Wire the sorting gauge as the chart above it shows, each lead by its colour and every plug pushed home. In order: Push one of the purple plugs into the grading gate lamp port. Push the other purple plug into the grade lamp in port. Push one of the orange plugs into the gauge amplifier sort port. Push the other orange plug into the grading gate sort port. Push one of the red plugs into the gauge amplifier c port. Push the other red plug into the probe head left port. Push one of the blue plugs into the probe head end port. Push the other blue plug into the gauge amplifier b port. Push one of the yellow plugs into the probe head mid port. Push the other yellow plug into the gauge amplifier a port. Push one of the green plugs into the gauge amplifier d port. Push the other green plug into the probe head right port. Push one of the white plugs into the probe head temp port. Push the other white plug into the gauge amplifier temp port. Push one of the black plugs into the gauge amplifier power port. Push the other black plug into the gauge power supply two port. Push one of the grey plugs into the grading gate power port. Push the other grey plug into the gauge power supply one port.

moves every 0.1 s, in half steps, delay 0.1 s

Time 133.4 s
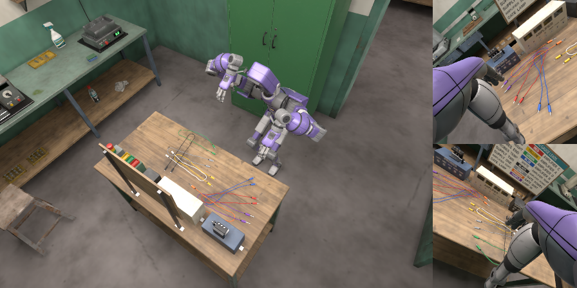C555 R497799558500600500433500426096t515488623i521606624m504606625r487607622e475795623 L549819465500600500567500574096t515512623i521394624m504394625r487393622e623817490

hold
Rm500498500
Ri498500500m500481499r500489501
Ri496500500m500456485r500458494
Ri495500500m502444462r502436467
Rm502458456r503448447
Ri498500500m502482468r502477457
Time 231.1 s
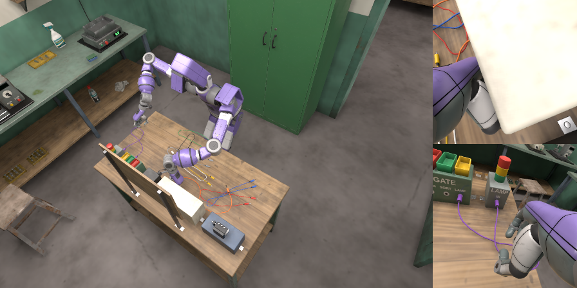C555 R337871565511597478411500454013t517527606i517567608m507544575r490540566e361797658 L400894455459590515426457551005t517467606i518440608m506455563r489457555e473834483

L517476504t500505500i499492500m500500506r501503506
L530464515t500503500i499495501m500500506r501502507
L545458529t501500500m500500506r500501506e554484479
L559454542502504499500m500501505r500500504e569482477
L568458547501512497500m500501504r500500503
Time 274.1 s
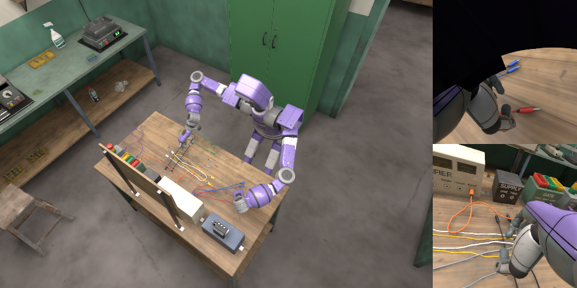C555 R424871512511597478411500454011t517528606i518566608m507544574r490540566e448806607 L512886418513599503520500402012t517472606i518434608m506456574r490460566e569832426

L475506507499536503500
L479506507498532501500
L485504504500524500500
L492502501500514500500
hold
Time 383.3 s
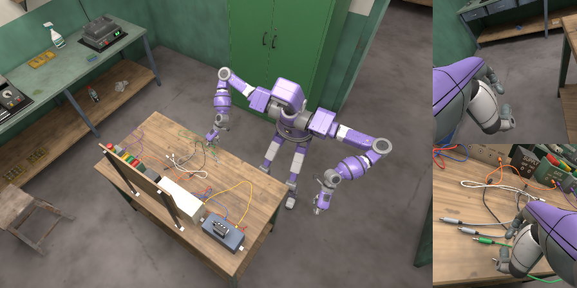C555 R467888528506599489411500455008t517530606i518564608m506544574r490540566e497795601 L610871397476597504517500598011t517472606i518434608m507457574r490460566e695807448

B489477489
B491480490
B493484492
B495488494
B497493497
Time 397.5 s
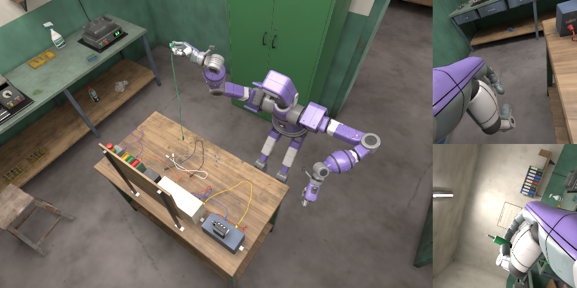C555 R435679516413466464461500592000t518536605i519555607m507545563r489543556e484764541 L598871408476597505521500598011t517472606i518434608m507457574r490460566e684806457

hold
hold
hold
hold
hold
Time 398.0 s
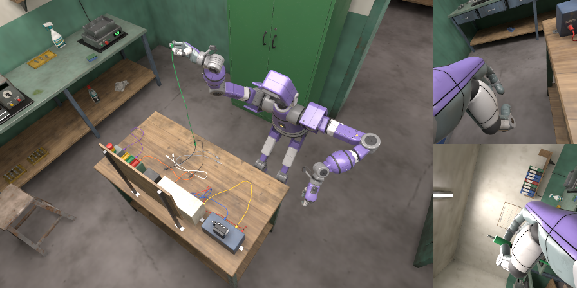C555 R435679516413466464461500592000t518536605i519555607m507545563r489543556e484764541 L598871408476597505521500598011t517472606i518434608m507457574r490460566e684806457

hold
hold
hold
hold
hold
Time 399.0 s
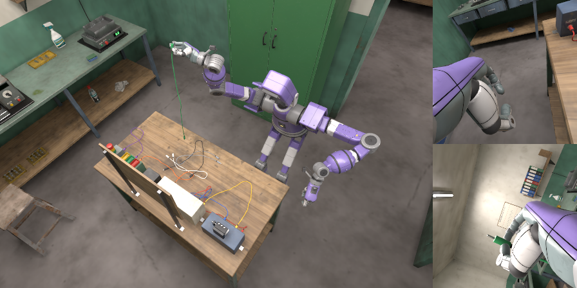C555 R435679516413466464461500592000t518536605i519555607m507545563r489543556e484764541 L598871408476597505521500598011t517472606i518434608m507457574r490460566e684806457

hold
hold
hold
Rt503517492i504481485
hold
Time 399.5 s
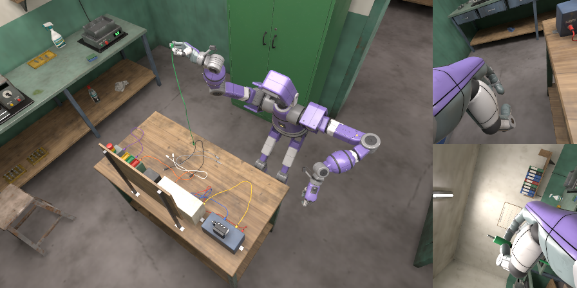C555 R435679516413466464461500592000t518536605i519555607m507545563r489543556e484764541 L598871408476597505521500598011t517472606i518434608m507457574r490460566e684806457

hold
hold
hold
hold
hold
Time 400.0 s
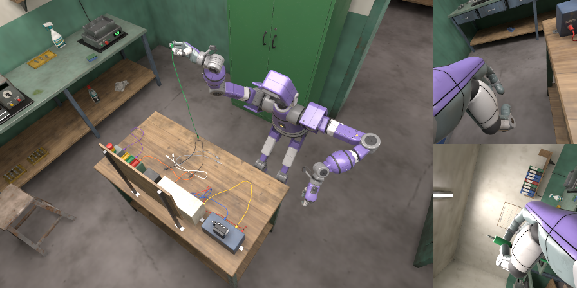C555 R435679516413466464461500592000t518535606i519555607m507545563r489543556e484764541 L598871408476597505521500598011t517472606i518434608m507457574r490460566e684806457

hold
hold
hold
hold
hold
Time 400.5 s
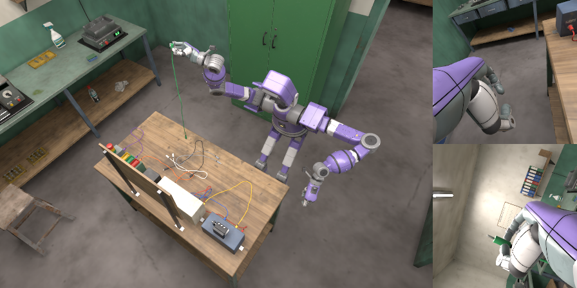C555 R435679516413466464461500592000t518535606i519555607m507545563r489543556e484764541 L598871408476597505521500598011t517472606i518434608m507457574r490460566e684806457

hold
hold
hold
hold
hold
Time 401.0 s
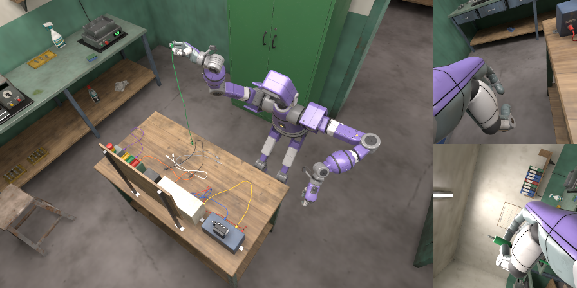C555 R435679516413466464461500592000t518535606i519555607m507545563r489543556e484764541 L598871408476597505521500598011t517472606i518434608m507457574r490460566e684806457

hold
hold
hold
hold
hold
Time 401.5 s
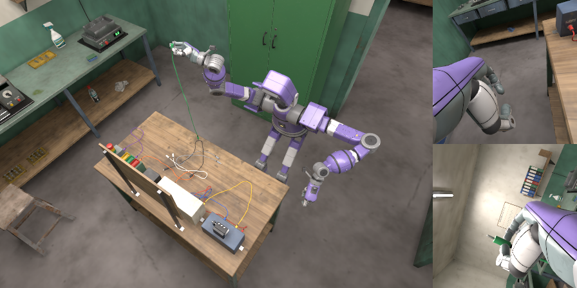C555 R435679516413466464461500592000t518535606i519555607m507545563r489543556e484764541 L598871408476597505521500598011t517472606i518434608m507457574r490460566e684806457

hold
hold
hold
hold
hold
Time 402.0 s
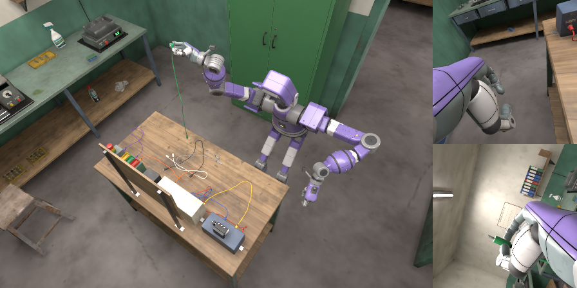C555 R435679516413466464461500592000t518535606i519555607m507545563r489543556e484764541 L598871408476597505521500598011t517472606i518434608m507457574r490460566e684806457

hold
hold
hold
hold
hold
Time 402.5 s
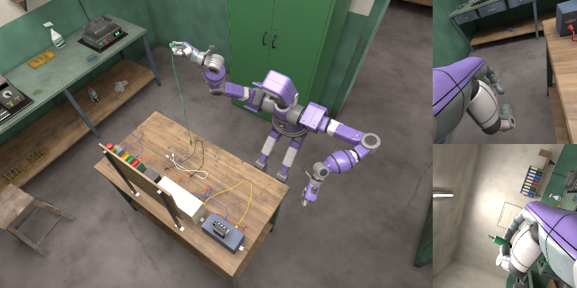C555 R435679516413466464461500592000t518535606i519555607m507545563r489543556e484764541 L598871408476597505521500598011t517472606i518434608m507457574r490460566e684806457

hold
hold
hold
hold
B501499500
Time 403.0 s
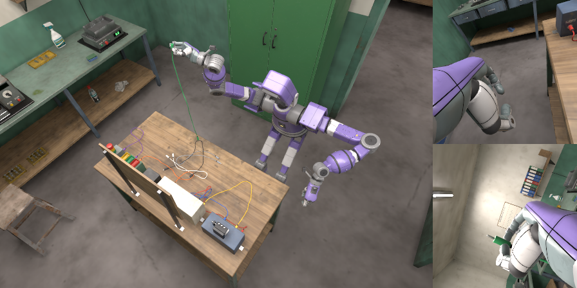C555 R435679516413466464461500592000t518535606i519555607m507545563r489543556e484764541 L598871408476597505521500598011t517472606i518434608m507457574r490460566e684806457

B503496500
B507490500
B511484500
B514479501
B517475501
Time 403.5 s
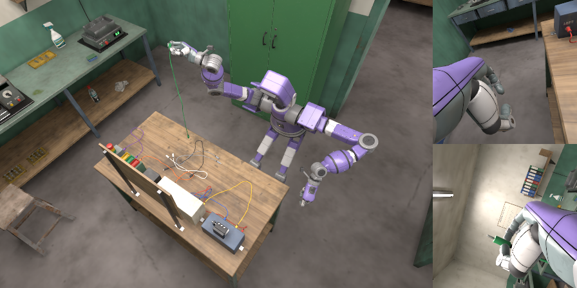C555 R431679516414465464461500592000t518535606i519555607m507545563r489543556e479764542 L594871408476597505521500598011t517472606i518434608m507457574r490460566e679806457

B520471501
R497500499 B522468500
B524465501
B525464501
B525463501
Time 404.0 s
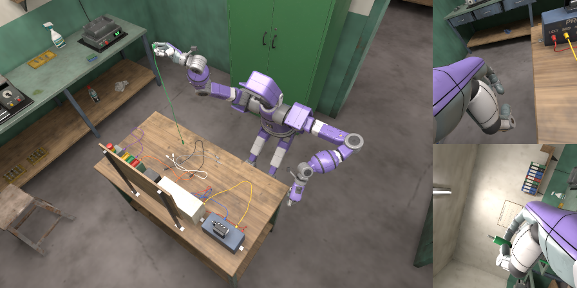C555 R412679516414466463461500592000t518535606i519555607m507545563r489543556e460764542 L575871409476597505521500598011t517472606i518434608m507457574r490460566e660806458

B524464500
B524465501
B522468501
B520470501
B518474500
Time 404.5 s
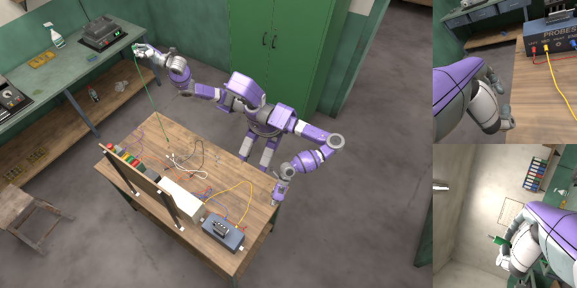C555 R388679517414466463461500592000t518535606i519555607m507545563r489543556e437764543 L552871411476597505521500598011t517472606i518434608m507457574r490460566e637806459

B515478500
B511483500
B508488501
B505493500
hold
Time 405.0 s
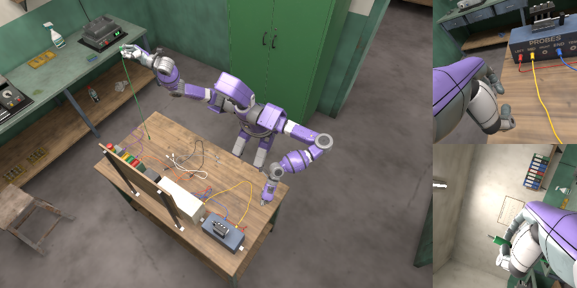C555 R375679517414466463461500592000t518535606i519555607m507545563r489543556e424764543 L539871411476597505521500598011t517472606i518434608m507457574r490460566e624806460

hold
hold
hold
hold
hold
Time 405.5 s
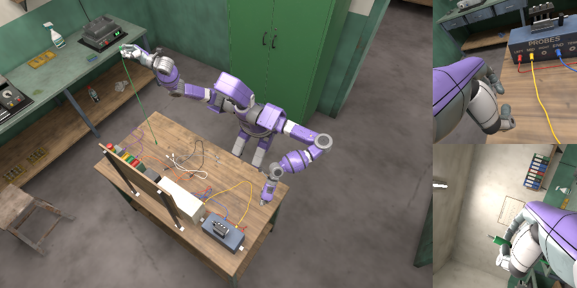C555 R375679517414465463461500592000t518535606i519555607m507545563r489543556e423764544 L539871411476597505521500598011t517472606i518434608m507457574r490460566e624806460

hold
hold
hold
hold
hold
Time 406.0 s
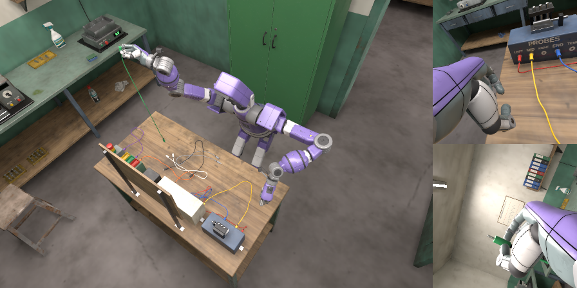C555 R375679517414466463461500592000t518535606i519555607m507545563r489543556e423764544 L538871411476597505521500598011t517472606i518434608m507457574r490460566e623806460

hold
hold
hold
R519514488500490500500
R538528473500480500500
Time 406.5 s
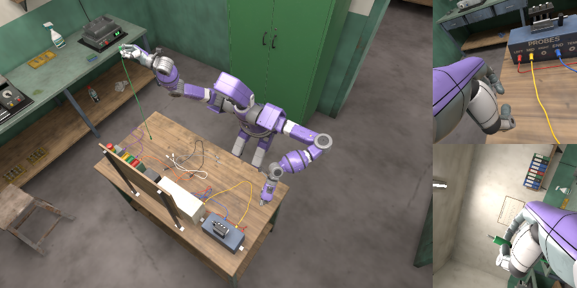C555 R375679517414466463461500592000t518535606i519555607m507545563r489543556e423764544 L538871411476597505521500598011t517472606i518434608m507457574r490460566e623806460

R554542459500470500500
R566550450500464500500e478536499
R569554448500462500500e480534498
R571556448502462499500e485530491
R573556447502460499500e487532486
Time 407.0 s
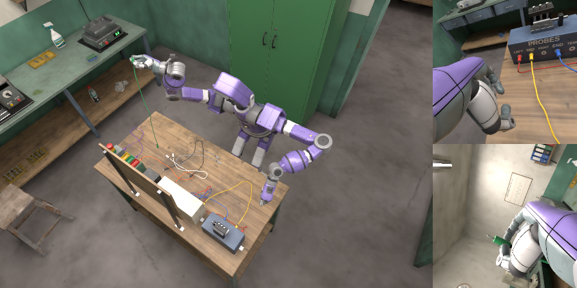C555 R390690506427465441437500578000t518535606i519555607m507545563r489543556e418773543 L538871411476597505521500598011t517472606i518434608m507457574r490460566e623806460

R572556445501460497500e491532480
R571552448499462498500e494530476
R570554446500462500500e495532474
R570554446502460499500e497532473
R572556445502460499500
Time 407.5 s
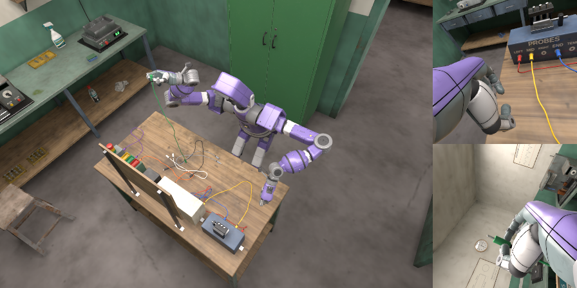C555 R410705491452465420414500551000t518535606i519555607m507545563r489543556e415781538 L538871411476597505521500598011t517472606i518434608m507457574r490460566e623806460

R573554447500460500500
R571552448500460500500
R567544454504462500500e503532472
R566536461506462499500e506522478
R562522473508462499500t504518491i504482485
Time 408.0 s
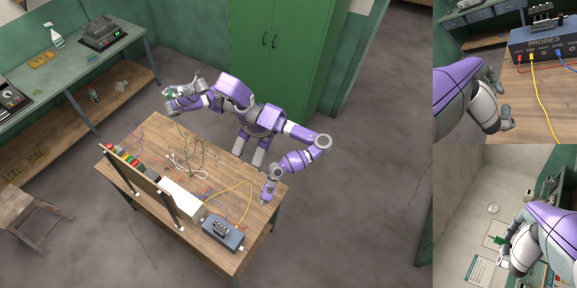C555 R431719477485466407401500516000t518535606i519555607m507545563r489543556e416792529 L538871411476597505521500598011t517472606i518434608m507457574r490460566e623806460

R560512478511462500500
R558506484512464502500
R558506484514464503500
R556506484514462503500e509500485
R556506484512462503500e509502485
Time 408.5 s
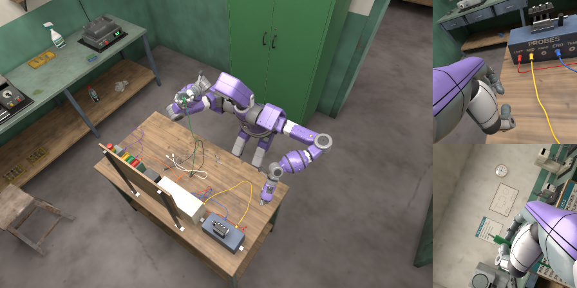C555 R449723471517475405402500482000t520535606i519555607m507545563r489543556e419794523 L538871411476597505521500598011t517472606i518434608m507457574r490460566e623807460

R556506484511462504500e512504482
R556504483511464504500e513504479
R556504484511464506500
R558504484512462508500
R558506484510462509500
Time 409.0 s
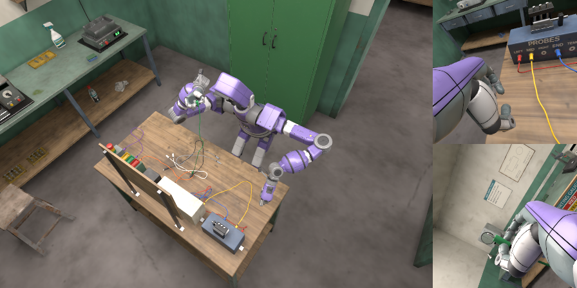C555 R465725467549486414413500450000t520535606i519555607m507545563r489543556e422794518 L538871411476597505521500598011t517472606i518434608m507457574r490460566e623807460

R558508482509464507500
R557516480510464509500
R551528478512468512500e504508494
R531558471513484516500e486516513
R506586469516502517500e479528518
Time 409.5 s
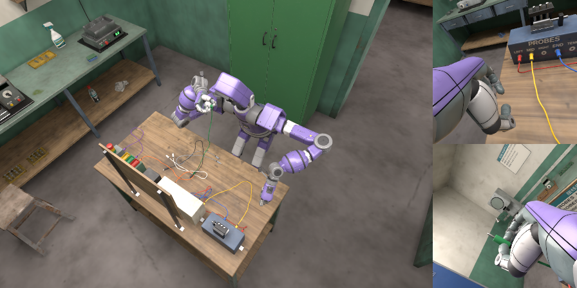C555 R482730462575500434434500425000t520535606i519555607m507545563r489543556e426796513 L538871411476597505521500598011t517472606i518434608m507457574r490460566e623806460

R490602467517512519500e480540515
R487600469517516519500
R485600470518518516500
R485600470518518516500t501518490i504482486
R484602468518518516500
